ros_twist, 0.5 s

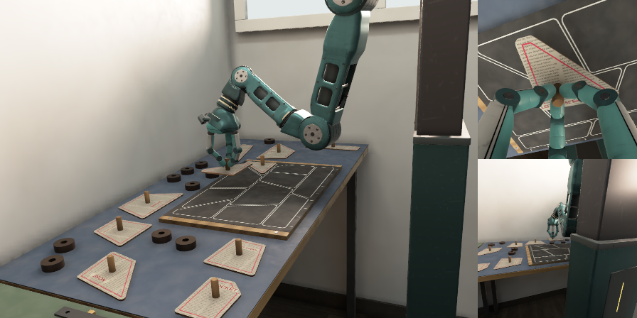R 441 -26 933, -1 -1 -100, -77 -63 1, 7, tips 0 -11 151, 10 6 151, -11 6 151. Base. Camera -77 1104 1287, 38 -89 -27, -93 -37 -6

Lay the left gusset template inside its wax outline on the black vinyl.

twist: {linear: {x: 0.029, y: 0.215, z: -0.068}, angular: {x: 0.01, y: -0.01, z: 0.13}}
gripper: {position: 0.018}
thumb: {thumb_x: 0.000, thumb_y: 0.000, thumb_z: 0.000}
index: {index_x: 0.000, index_y: 0.000, index_z: 0.000}
middle: {middle_x: 0.000, middle_y: 0.000, middle_z: 0.000}
cmd_vel: {linear: {x: 0.000, y: 0.000}, angular: {z: 0.000}}
